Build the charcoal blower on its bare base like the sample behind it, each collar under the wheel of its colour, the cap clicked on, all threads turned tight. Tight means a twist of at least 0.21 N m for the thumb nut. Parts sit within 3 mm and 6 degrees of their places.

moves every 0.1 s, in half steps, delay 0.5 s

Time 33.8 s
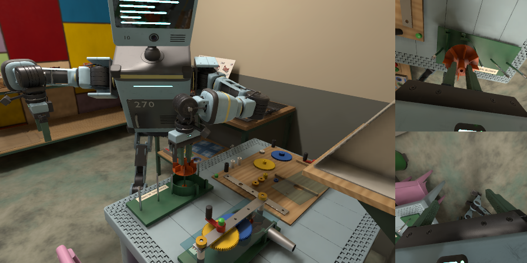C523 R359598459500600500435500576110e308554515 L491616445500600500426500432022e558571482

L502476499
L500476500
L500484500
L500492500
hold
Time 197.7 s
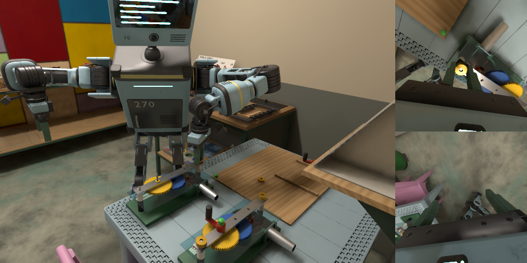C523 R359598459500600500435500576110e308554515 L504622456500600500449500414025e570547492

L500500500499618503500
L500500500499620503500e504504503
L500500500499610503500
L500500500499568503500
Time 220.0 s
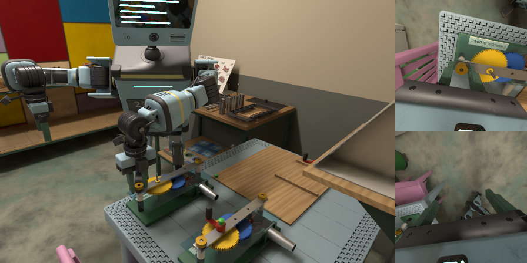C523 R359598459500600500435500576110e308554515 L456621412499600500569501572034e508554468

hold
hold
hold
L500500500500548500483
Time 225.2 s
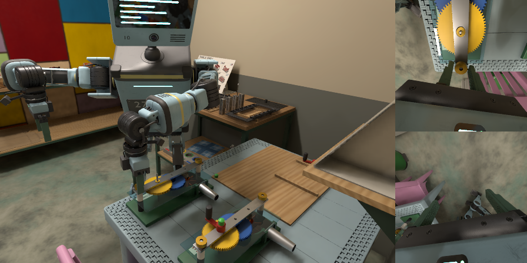C523 R359598459500600500435500576110e308555515 L456621412499600500558500418034e509557468

L500500500500382500500
L500498500500382500500e501488502
L500500500500384500500
L500500500502382499500e497490504
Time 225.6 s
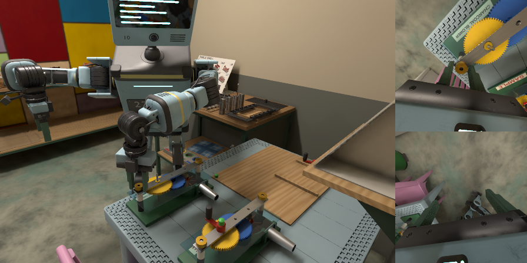C523 R359598459500600500435500576110e308554515 L456621412499600499600501492034e508556468

L501500502502382499500
L501500502500384500500
L500500500500392500500e496486502
L500500500500432500500
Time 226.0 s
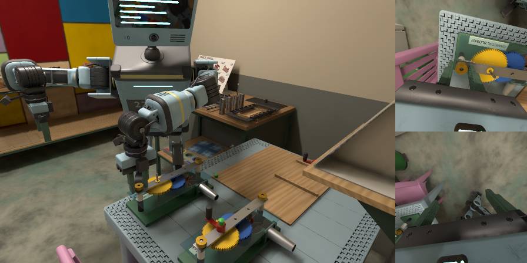C523 R359598459500600500435500576110e308555515 L456621412499600500569501572034e508554468

L498498501500474500500
L500500500
hold
hold
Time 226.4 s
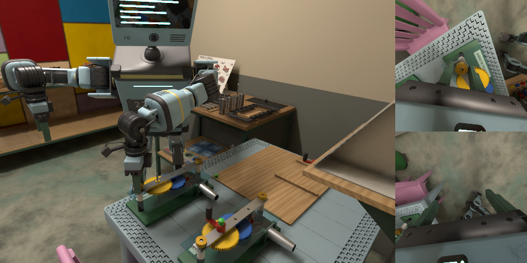C523 R359598459500600500435500576110e308554515 L456621412499600500499500600034e508553468

hold
L500500500500550500483
L500500500500598500500
L500502500500616500500
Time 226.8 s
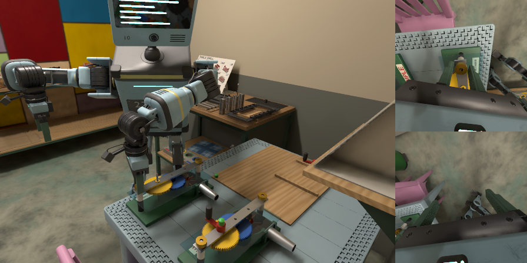C523 R359598459500600500435500576110e308555515 L456621412499600500458500591034e507551469

L501502497498618501500e504506500
L501502497498618501500
L501502497498618501500
L499502498500618500500e501506502
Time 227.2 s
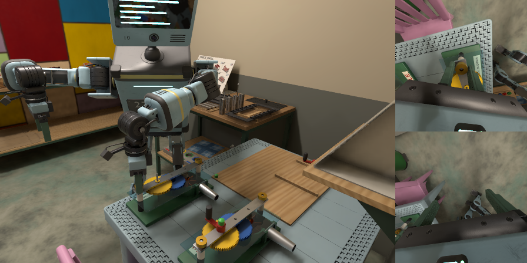C523 R359598459500600500435500576110e308555515 L456621413499600500482500598027e507552468

L499502498498618501500
L499502498498618501500
L499502498498620501500e502506499
L499502498498618501500
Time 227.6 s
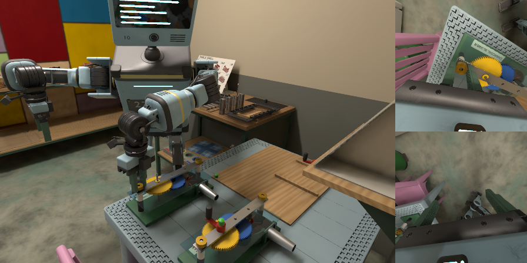C523 R359598459500600500435500576110e308555515 L456621412499600500564501577026e508554468

L499502498498616501500
L499502498498616501500e502504499
L499502498498618501500
L499502498498618501500
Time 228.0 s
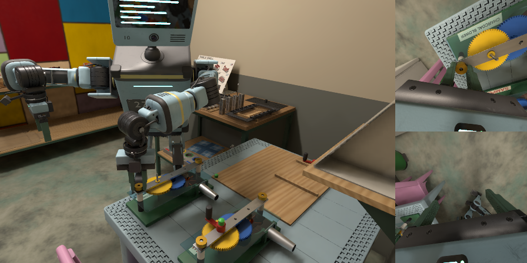C523 R359598459500600500435500576110e308555515 L456621412500600500600500499025e508556468

L499502498498618501500e502504499
L500502500498618501500
L500502500498618501500
L500502500498618501500e502500499
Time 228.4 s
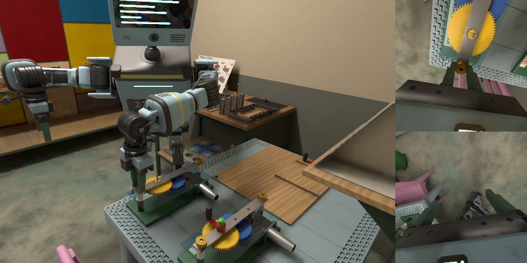C523 R359598459500600500435500576110e308555515 L456621412499600500563500422025e509557468

L499502498499616503500
L499502498499618503500
L499502498498618501500e505504502
L499502498499618503500
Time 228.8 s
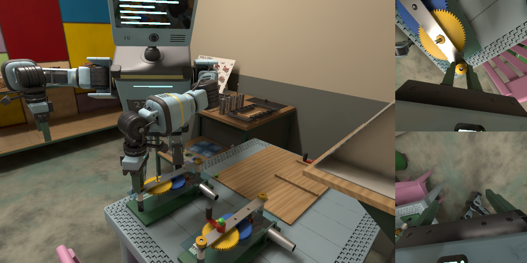C523 R359598459500600500435500576110e308555515 L456621413500600500480500402025e509558468

L499502498499618503500
L499502498499616503500e505500502
L499502498499608503500
L499502498499570503500
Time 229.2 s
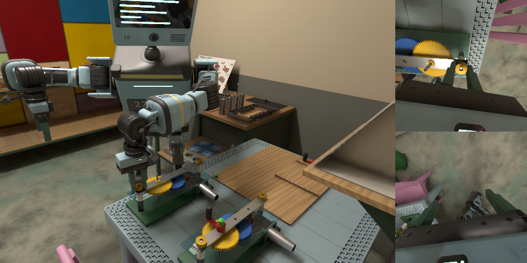C523 R359598459500600500435500576110e308554515 L456621413500600500417500444025e509559468

hold
L499502498499504503500
hold
hold
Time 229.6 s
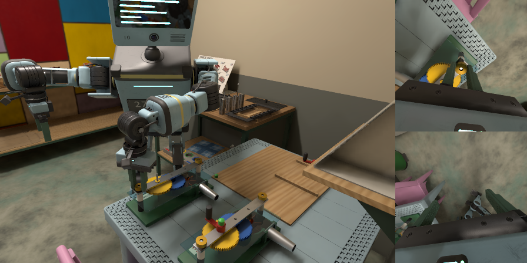C523 R359598459500600500435500576110e308554515 L456621413500600500407500537025e509560468

L499502498501450502510
L499502498500402500509e497496499
L499502498500382500500
L498498501501380502500
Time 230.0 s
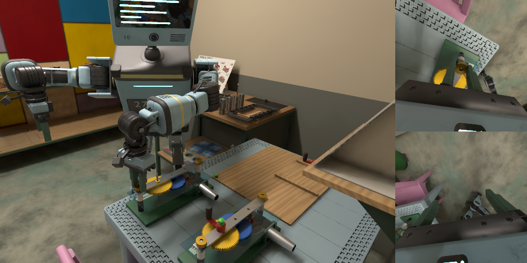C523 R359598459500600500435500576110e308554515 L456621413500600500417500556025e509560468

L499500503501384502500e502492499
L500500500502382499500
L497500499502382499500
L498500501502382499500e498496501
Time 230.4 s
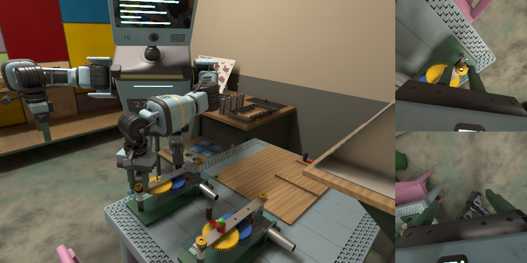C523 R359598459500600500435500576110e308554515 L456621412500600500401500513034e509560468

L500500500500384500500
L501498497500382500500
L500500500502384499500e493494499
L500500500502384499500
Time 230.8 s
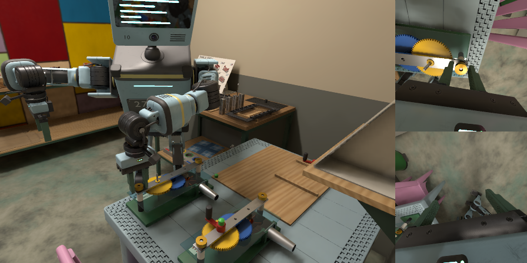C523 R359598459500600500435500576110e308554515 L456621412499600500428499431034e509559468

L500500500502382499500
L502500499500382500500e500494500
L502500499500384500500
L500500500500382500500e497492499
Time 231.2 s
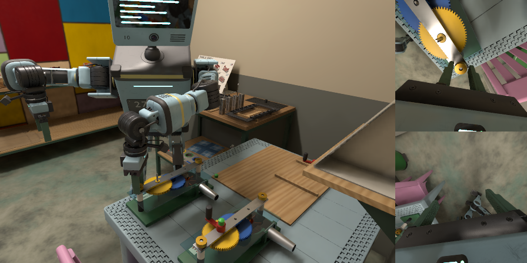C523 R359598459500600500435500576110e308554515 L456621412499600500507500400034e509558468

L500500500503382501500
L500498500503382501500e498492501
L500500500502384499500
L500500500499382498500
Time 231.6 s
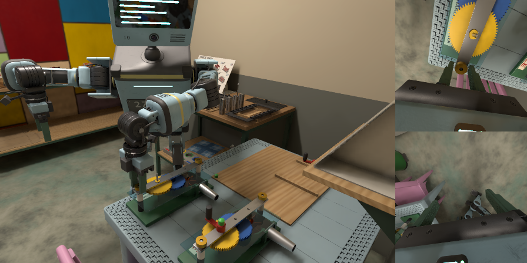C523 R359598459500600500435500576110e308554515 L456621412499600499581500442034e508557468

L501502502500382500500e499490498
L502500499500382500500
L500500500500382500500
L501500502502382499500e498494501
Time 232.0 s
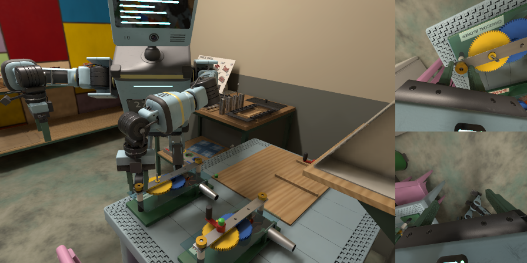C523 R359598459500600500435500576110e308554515 L456621412499600500597501526034e508556468

L501500502502384499500
L500500500500390500500e496486502
L500500500500432500500
L500498500500474500500
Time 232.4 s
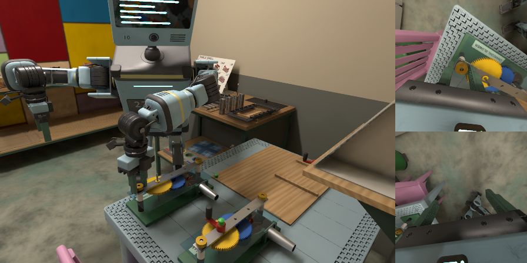C523 R359598459500600500435500576110e308554515 L456621412499600499541501591034e508554468

hold
hold
L500500500500550500483
L500500500500598500500
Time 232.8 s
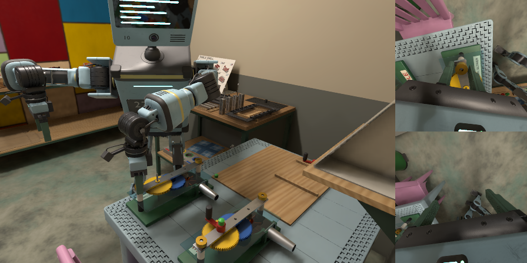C523 R359598459500600500435500576110e308555515 L456621412499600500463500593034e507552468

L499502498498618501500e504510498
L501500497498618501500
L501500497498618501500
L499500498498618501500e502504499
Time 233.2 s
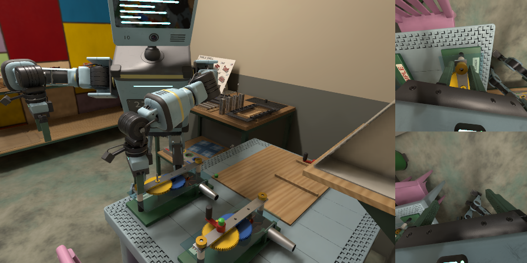C523 R359598459500600500435500576110e308554515 L456621412499600500462500592034e507552468

L499500498498618501500
L499500498498618501500
L499500498498618501500e502504499
L499500498499620503500
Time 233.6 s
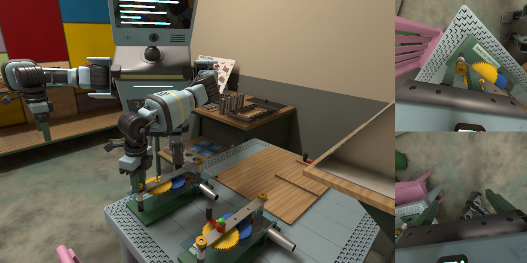C523 R359598459500600500435500576110e308555515 L456621412499600500546500589026e508554468

L499500498499618503500
L499500498498616501500e502504499
L499500498498616501500
L499500498498618501500
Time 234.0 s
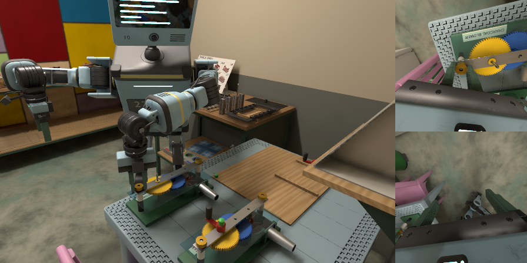C523 R359598459500600500435500576110e308554515 L456621412500600500598500521026e508556468

L499500498498620501500e499504498
L499500498498618501500
L499502498498616501500
L499502498498618501500e500502500
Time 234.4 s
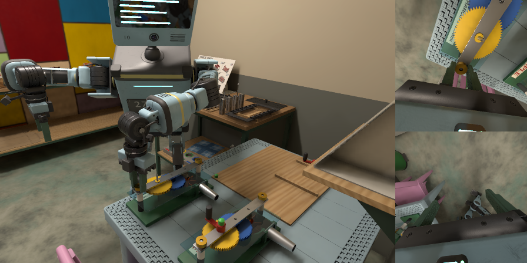C523 R359598459500600500435500576110e308554515 L456621412499600500579501438026e509557468

L499502498498618501500
L499502498498618501500
L500502500498616501500e504502500
L500502500498618501500
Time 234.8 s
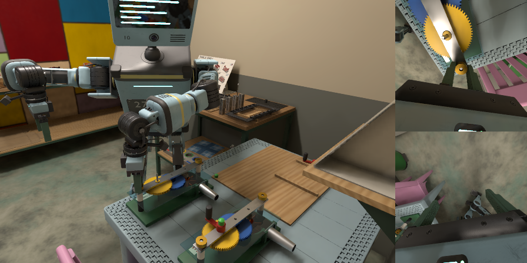C523 R359598459500600500435500576110e308555515 L456621413499600500502500400026e509558468

L500502500499618503500
L499502498499618503500e505500502
L499502498499618503500
L499500498498610501500
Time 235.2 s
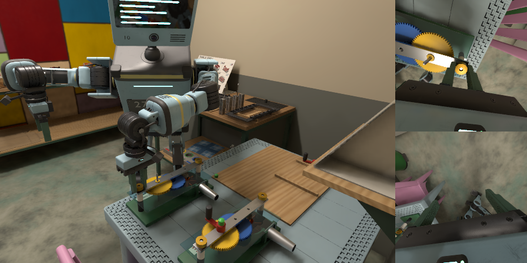C523 R359598459500600500435500576110e308555515 L456621413500600501424500435026e509559468

L499500498498568501500
hold
L499500498500504500500
hold
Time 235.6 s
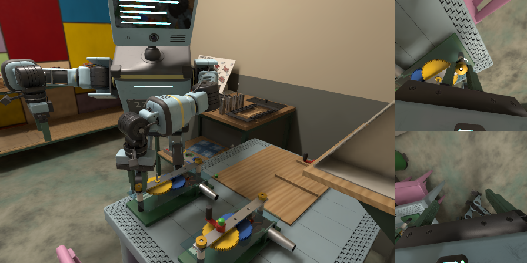C523 R359598459500600500435500576110e308555515 L456621413500600500402500518026e509560468

hold
L500500500500452500510
L500500500500404500508e503492501
L500500500500386500500
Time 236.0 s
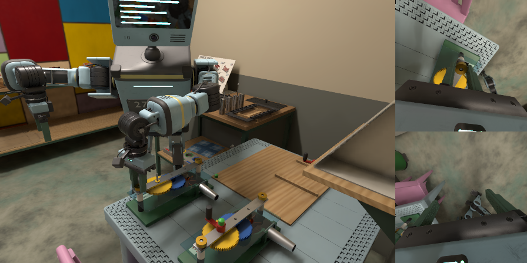C523 R359598459500600500435500576110e308555515 L456621413499600500417500556026e510560468

L498500501500388500500
L498502501502388499500e496496502
L500500500502386499500
L499500498500386500500
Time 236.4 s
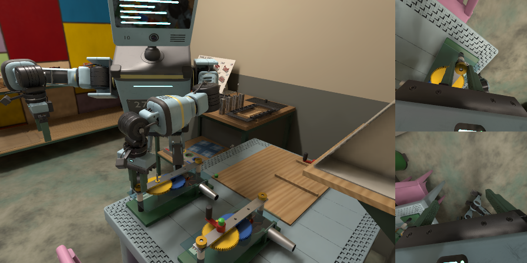C523 R359598459500600500435500576110e308555515 L456622413500600500406500535035e509561468

L499500498500388500500e501496502
L500500500500388500500
L500498500500388500500e500490500
L500500500503388501500
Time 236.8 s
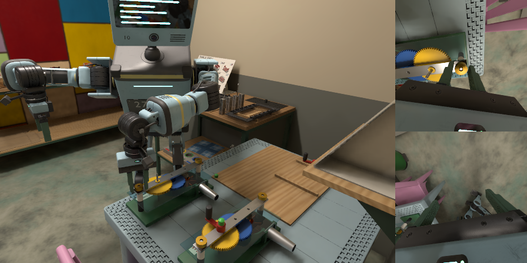C523 R359598459500600500435500576110e308554515 L456622413499600500407499463034e509559468

L500500500503386501500
L500502500502386499500e496496500
L500500500502388499500
L499498498500388500500
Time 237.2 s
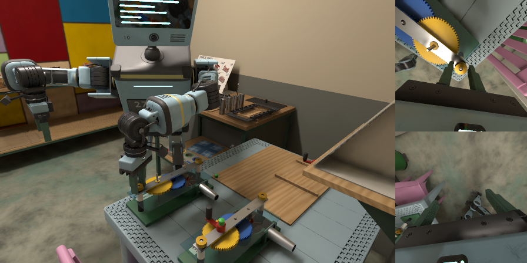C523 R359598459500600500435500576110e308554515 L456622412499600499476499403034e509559468

L502500499500386500500e500490500
L502500499502388499500
L500500500502388499500
L498502501502386499500
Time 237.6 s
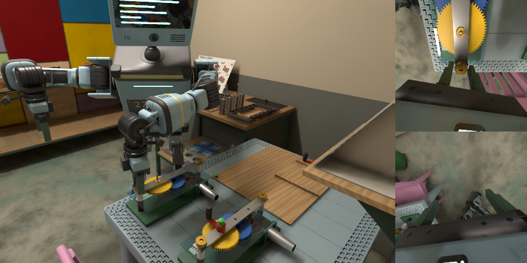C523 R359598459500600500435500576110e308555515 L456622412499600500557500418034e509558468

L500500500500388500500e500490500
L500498500500386500500
L503498501500394500500
L500500500500434500500
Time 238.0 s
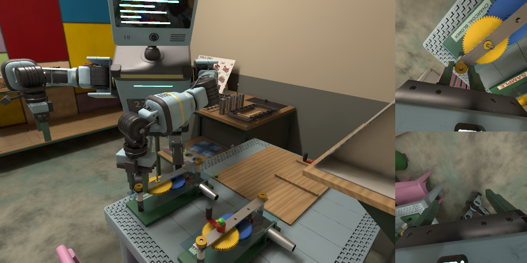C523 R359598459500600500435500576110e308554515 L456621412499600500599501489034e508556468

hold
L500500500500496500500
hold
hold
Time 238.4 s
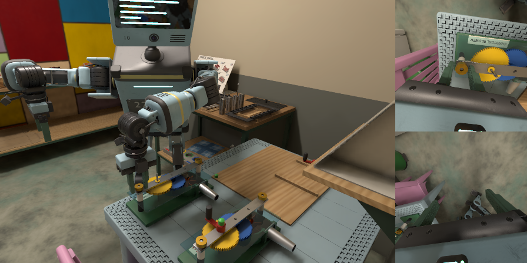C523 R359598459500600500435500576110e308555515 L456622412499600500574501567034e508555468

L500500500500546500483e498496501
L500500500500590500500
L500500500500606500500
L497500499498606501500
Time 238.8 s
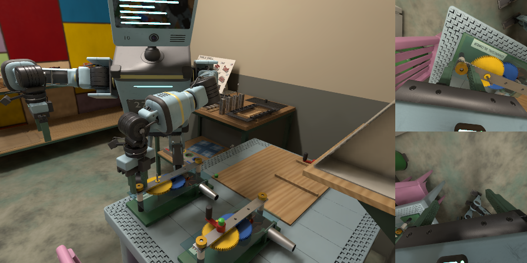C523 R359598459500600500435500576110e308555515 L456622412499600500560501580034e508555468

L497500499498606501500e500500500
L497500499501606502500
L500500500501606502500
L500500500498606501500
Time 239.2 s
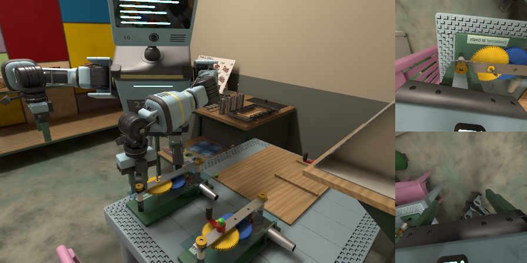C523 R359598459500600500435500576110e308555515 L456622412499600500588500548027e508555468

L500500500498606501500e504500500
L500500500499606503500
L500500500500606500500
L500500500500606500500e497504499
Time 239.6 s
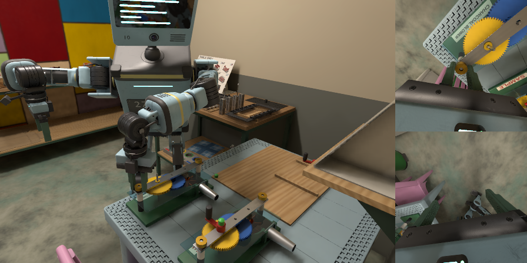C523 R359598459500600500435500576110e308554515 L456622412500600500596500470027e508556468

L500500500498608501500
L500500500498608501500
L500500500498608501500e504502500
L502500499498600501500
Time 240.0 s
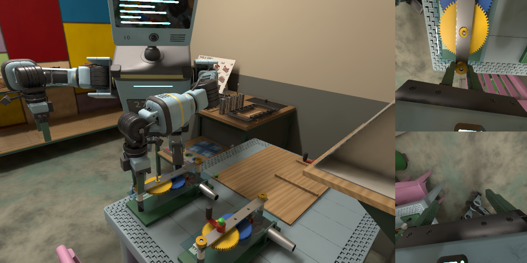C523 R359598459500600500435500576110e308554515 L456622412499600500546500411027e509558468

L501500497498562501500
hold
hold
hold
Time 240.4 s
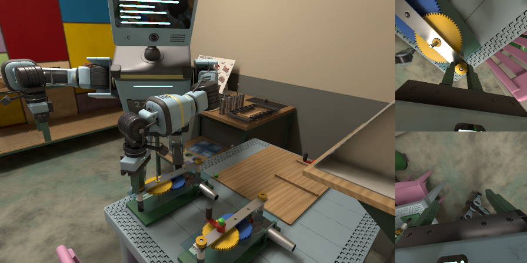C523 R359598459500600500435500576110e308554515 L456622413499600500468500405027e509559468

L501500497498534501500
L501500497498560501500
L501500497498544501500e499496498
L501500497498518501500
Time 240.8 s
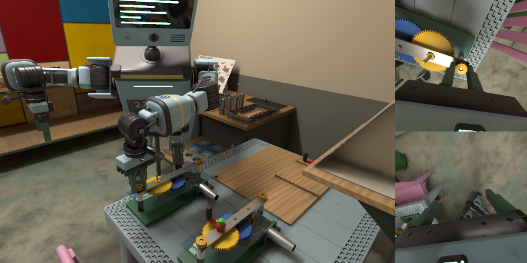C523 R359598459500600500435500576110e308555515 L456622413499600500435500424027e509559468

hold
hold
L499500498500532500500
L499500498498560501500
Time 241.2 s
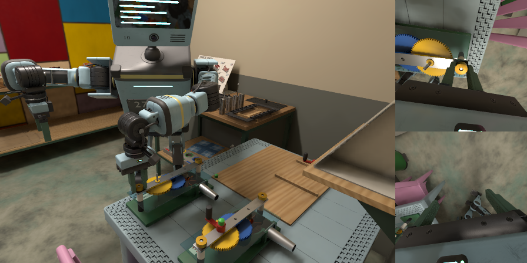C523 R359598459500600500435500576110e308555515 L456622413499600500418500443027e509560468

L498500501498546501500
L500500500500518500500
hold
hold
